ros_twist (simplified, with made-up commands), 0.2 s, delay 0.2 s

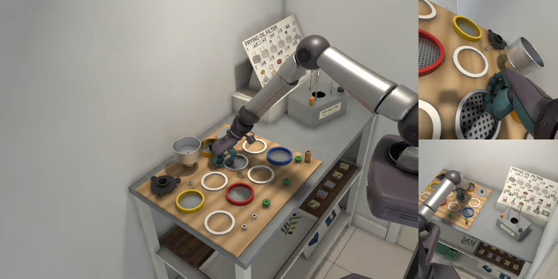R 661 -93 867, 0 0 -100, 79 62 0, 0, tips 18 36 105, 20 53 108, 6 44 71, -10 40 63, -21 39 57. Base. Camera 198 854 1769, 39 -71 -59, -90 -42 -8

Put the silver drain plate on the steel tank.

twist: {linear: {x: -0.002, y: 0.000, z: 0.071}, angular: {x: 0.00, y: 0.00, z: 0.00}}
gripper: {position: 0.000}
thumb: {thumb_x: -0.003, thumb_y: 0.005, thumb_z: -0.003}
index: {index_x: 0.000, index_y: 0.000, index_z: 0.000}
middle: {middle_x: 0.000, middle_y: 0.000, middle_z: -0.010}
ring: {ring_x: 0.000, ring_y: 0.000, ring_z: -0.009}
little: {little_x: -0.002, little_y: -0.001, little_z: -0.008}
cmd_vel: {linear: {x: 0.000, y: 0.000}, angular: {z: 0.00}}
